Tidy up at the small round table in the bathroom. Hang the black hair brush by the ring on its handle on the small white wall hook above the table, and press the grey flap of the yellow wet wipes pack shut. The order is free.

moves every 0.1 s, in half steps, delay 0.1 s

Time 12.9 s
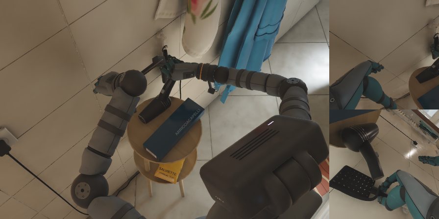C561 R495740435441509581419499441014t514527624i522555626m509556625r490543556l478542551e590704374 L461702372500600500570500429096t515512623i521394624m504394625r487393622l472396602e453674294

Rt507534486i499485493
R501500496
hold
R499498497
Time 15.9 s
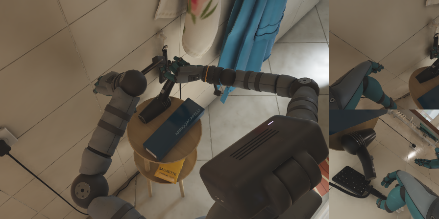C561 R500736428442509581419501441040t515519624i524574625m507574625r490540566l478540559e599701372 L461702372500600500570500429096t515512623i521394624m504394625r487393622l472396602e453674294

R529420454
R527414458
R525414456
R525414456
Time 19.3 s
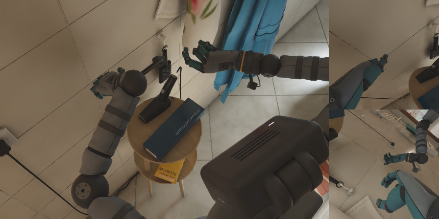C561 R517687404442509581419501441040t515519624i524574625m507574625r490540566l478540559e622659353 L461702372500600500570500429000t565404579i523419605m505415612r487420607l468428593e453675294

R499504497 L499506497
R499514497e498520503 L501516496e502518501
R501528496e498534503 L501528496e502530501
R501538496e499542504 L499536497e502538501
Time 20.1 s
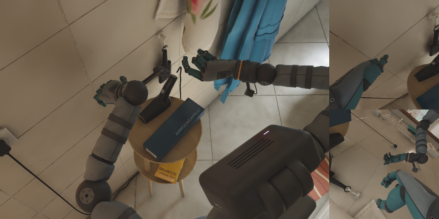C561 R517698404442509581419501441040t515519624i524574625m507574625r490540566l478540559e621670354 L461713371500600500570500429000t565404580i523419605m505416611r487422606l468431591e452686294

R501536496e499542502 L502534497e503536502
R501538496e498544503 L501538496e503542502
R499540497e499544504 L499542497e502542501
R498538496e499544504 L499538497e502540501
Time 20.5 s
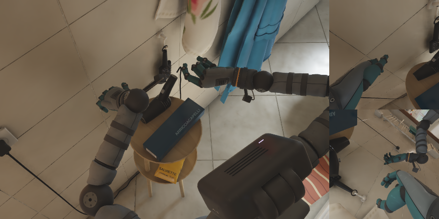C561 R517707404442509581419501441040t515519624i524574625m507574625r490540566l478540559e621679354 L461722371500600500570500429000t565404580i523419605m505416611r487422606l468431591e452694294

R501538496e498544503 L499538497e503540502
R501538496e498544503 L501538498e503540502
R501538496e498544503 L502540497e503540502
R499538497e498544503 L501538496e502542501
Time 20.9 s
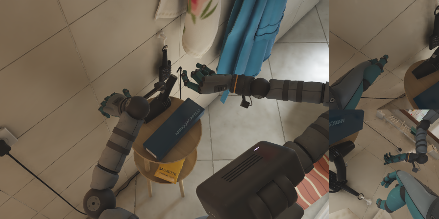C561 R517716404442509581419501441040t515519624i524574625m507574625r490540566l478540559e622688354 L461731372500600500570500429000t565404580i523419605m505416611r487422606l468431591e453703294

R499542497e499548504 L499542497e502544501
R499542497e499546504 L499540497e502542501
R499538497e498544503 L499540497e502542501
R501538496e499544502 L499538497e502542501
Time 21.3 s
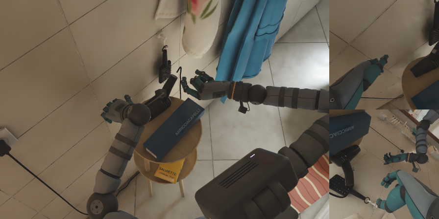C561 R517725404442509581419501441040t515519624i524574625m507574625r490540566l478540559e621697354 L461740371500600500570500429000t565404580i523419605m505416611r487422606l468431591e452712294

R501534496e499542502 L499534497e503538502
R499524497e499534502 L502524497e503530502
R499512497e499520502 L502512497e503518502
hold
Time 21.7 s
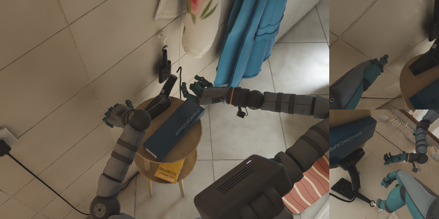C561 R516732404442509581419502441040t515519624i524574625m507574625r490540566l478540559e622705353 L461747371500600500570500429000t565404580i523419605m505416611r487422606l468431591e453720294

hold
hold
hold
hold
L499510487502508501500
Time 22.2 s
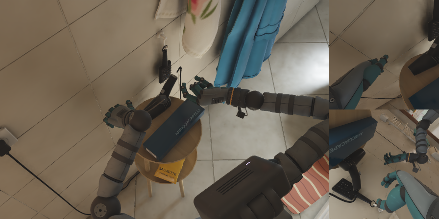C561 R517733404442509581419502441040t515519624i524574625m507574625r490540566l478540559e621706353 L461748371500600500570500429000t565404580i523419605m505416611r487422606l468431591e453721294

L501520477503518499500
L503528468504528498500
L505532465506534499500
L506534460504536501500
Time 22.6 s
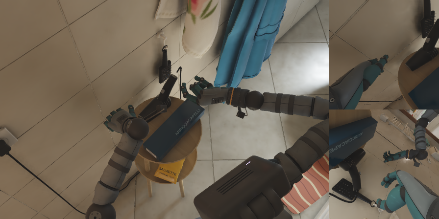C561 R517733404442509581419501441040t515519624i524574625m507574625r490540566l478540559e621706353 L461752368501600502561501420000t565404580i523419605m505416611r487422606l468431591e448725289

L506534460504536501500
L504534462506536499500
L504534462506538499500
L504534462506538499500
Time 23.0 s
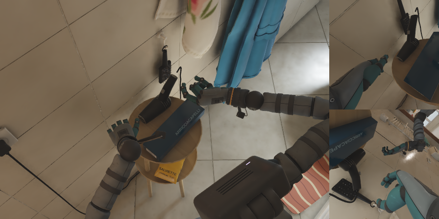C561 R516733404442509581419501441040t515519624i524574625m507574625r490540566l478540559e621706353 L462759360501600505537505407000t565404580i523419605m505416611r487422606l468431591e442733276

L504534462506536499500
L503534463506536499500
L503534463504536501500
L503532463504538501500e495514451
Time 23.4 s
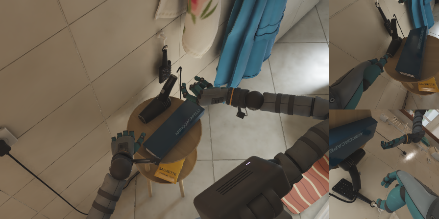C561 R516733404442509581419501441040t515519624i524574625m507574625r490540566l478540559e621706353 L463767352503600509509509401000t565404580i523419605m505416611r487422606l468431591e439739263

L503532463506538499500e497510452
L503534463506536499500
L504536462504536501500
L504534462504538501500
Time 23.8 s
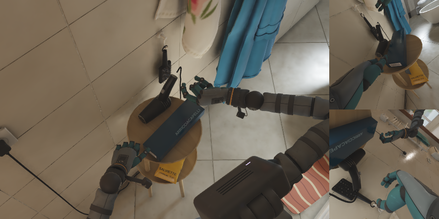C561 R516733404442509581419501441040t515519624i524574625m507574625r490540566l478540559e621706353 L464774344506599512481513403000t565404580i523419605m505416611r487422606l468431591e438742253

L503534463507538500500
L505540465508536498500
L508548464508536498500
L517566468513532495500
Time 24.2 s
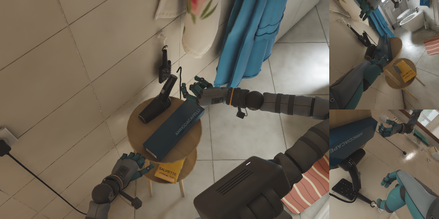C561 R516733404442509581419501441040t515519624i524574625m507574625r490540566l478540559e621706353 L465782337510598514455517412000t565404580i523419605m505416611r487422606l468431591e439746245

L526582476518526491500
L536592490523512487500
L542596507527500485500
L546596517527492482500
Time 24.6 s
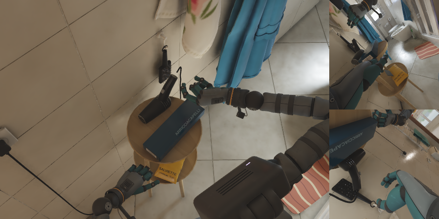C561 R516733404442509581419501441040t515519624i524574625m507574625r490540566l478540559e621706353 L471799333520595525442532425000t565404580i523419605m505416611r487422606l468431591e444756239

L549592524527486482500
L551582528525484485500
L553568529522484489500e571570510
L544550525518486491500
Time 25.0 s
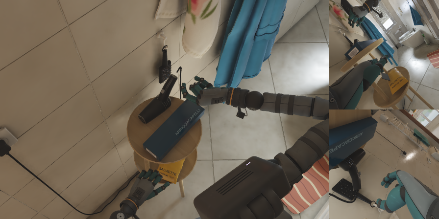C561 R516733404442509581419502441040t515519624i524574625m507574625r490540566l478540559e621706353 L482819339529585544455553429000t565404580i523419605m505416611r487422606l468431591e457774239

L529532518512490493500
L513516509
L503504502503498499500
hold
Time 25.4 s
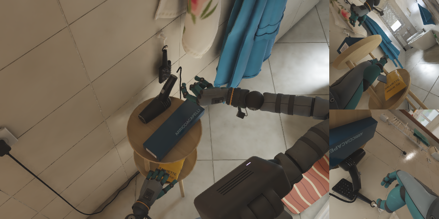C561 R517733404442509581419501441040t515519624i524574625m507574625r490540566l478540559e621706353 L489827343530579554463562431000t565404580i523419605m505416611r487422606l468431591e468782241

hold
hold
hold
L501498498
hold
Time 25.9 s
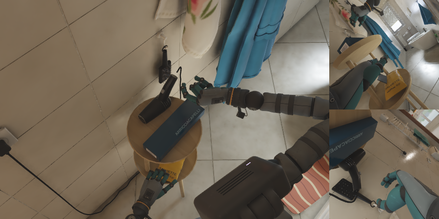C561 R516733404442509581419501441040t515519624i524574625m507574625r490540566l478540559e621706353 L489826343530578555463562431000t565404580i523419605m505416611r487422606l468431591e468783240

hold
L509500504500492500500
L518500512497482501500
L526500518497474501500
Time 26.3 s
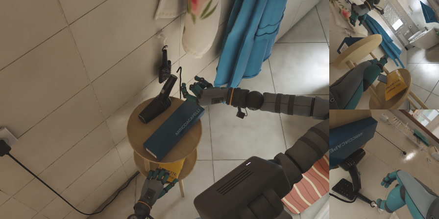C561 R516733404442509581419501441040t515519624i524574625m507574625r490540566l478540559e621706353 L490827344527579556466562429000t565404580i523419605m505416611r487422606l468431591e469783240

L530498523497468501500
L535498527497464501500e466482532
R499498497 L532498527498462499500e462480549
L527502524497462501500e490498549
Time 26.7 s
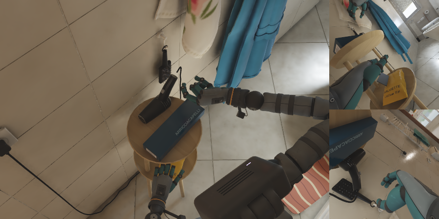C561 R517733404442509581419502441040t515519624i524574625m507574625r490540566l478540559e621706353 L496826350513580558485560421000t565404580i523419605m505416611r487422606l468431591e466781243

L532502524496462502500e524518543
L534502525494462501500
L534502525494462501500
L534502525494462501500
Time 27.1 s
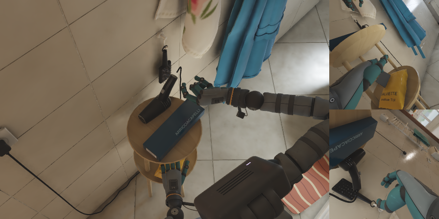C561 R517733404442509581419501441040t515519624i524574625m507574625r490540566l478540559e621706353 L503827356496582557508557418000t565404580i523419605m505416611r487422606l468431591e469784253

L532500527497464501500
L529500525497466501500
L526500523497468501500
L521498519499476502500
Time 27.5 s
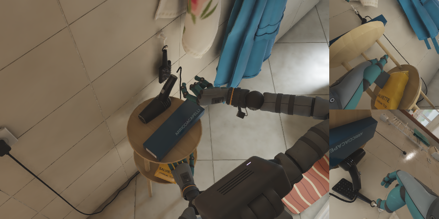C561 R517733404442509581419501441040t515519624i524574625m507574625r490540566l478540559e621706353 L509828362481584551530555422000t565404580i523419605m505416611r487422606l468431591e486790261

L515498513499484502500
L508500506
L503500499500498500500
hold
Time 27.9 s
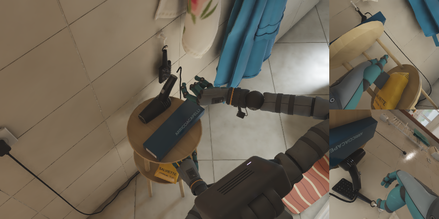C561 R517733404442509581419501441040t515519624i524574625m507574625r490540566l478540559e621706353 L512828364476584548537554425000t565404580i523419605m505416611r487422606l468431591e495791266

hold
L489504519e494492523
L475510541501498498500e482482548
L458508551e468474558
L445506552e468474551
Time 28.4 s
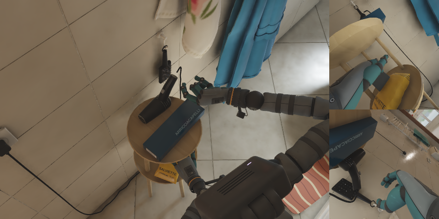C561 R517733404442509581419501441040t515519624i524574625m507574625r490540566l478540559e621706354 L509829369476584548538554425000t565404580i523419605m505416611r487422606l468431591e493789271

L437504546e469474542
L436504541e467472538
L439510536e476474532
L448518530
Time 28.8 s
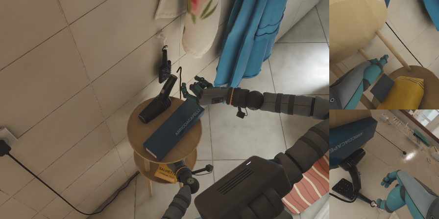C561 R517733404442509581419501441040t515519624i524574625m507574625r490540566l478540559e621706353 L496830380476584548539554425000t565404580i523419605m505416611r487422606l468431591e486783281

L470528516
L489536502
L506532495
L515522489500502500500
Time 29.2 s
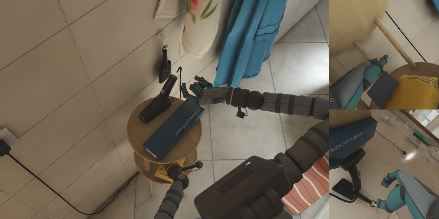C561 R517733404442509581419501441040t515519624i524574625m507574625r490540566l478540559e621706353 L489837384476584548539554425000t565404580i523419605m505416611r487422606l468431591e487781285

L526506484
L529496479502504501500
L533492474503506502500
L532494471503508502500
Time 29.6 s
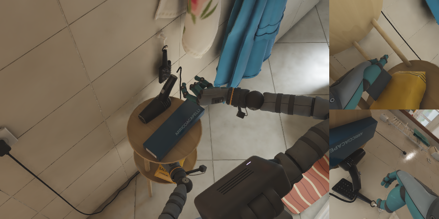C561 R517733404442509581419501441040t515519624i524574625m507574625r490540566l478540559e621706353 L494839381477584549537554425000t565404580i523419605m505416611r487422606l468431591e489782283

L529498472502510501500
L528504473503510499500
L527508475503508499500
L525510478502508501500
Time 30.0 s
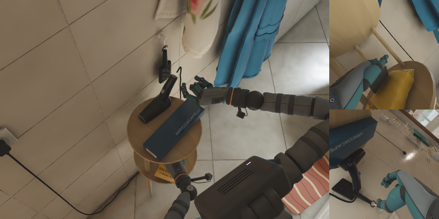C561 R517733404442509581419501441040t515519624i524574625m507574625r490540566l478540559e621706353 L500839375479583552531556423000t565404580i523419605m505416611r487422606l468431591e487785278

L522512481502506501500
L521512483502504501500
L520512485502504501500
L516512487502504501500
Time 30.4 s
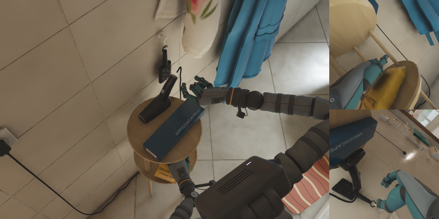C561 R517733404442509581419501441040t515519624i524574625m507574625r490540566l478540559e621706353 L506841371481582554527557423000t565404580i523419605m505416611r487422606l468431591e488787275

L511512491
L506514495
L502514497
L502516497
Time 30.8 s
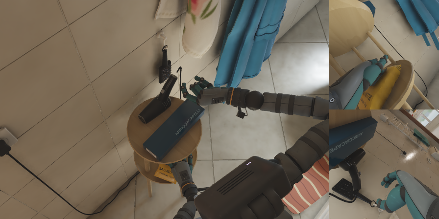C561 R517733404442509581419501441040t515519624i524574625m507574625r490540566l478540559e621706353 L508844370481581555526558423000t565404580i523419605m505415611r487422606l468431591e490787275

L502518497
L502522497
Lr500501500
Lm501503502
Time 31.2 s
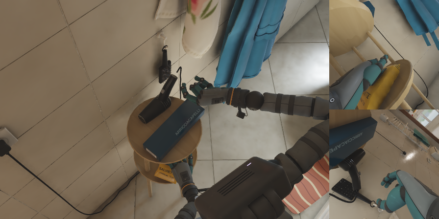C561 R517733404442509581419501441040t515519624i524574625m507574625r490540566l478540559e621706354 L508845370480580557525560424000t565404580i523419605m504414610r486420605l468431591e492787276

L501516496m501504502
Lr501502501
L501512496m501505503r501503501
L501496496
L500478493m501506503
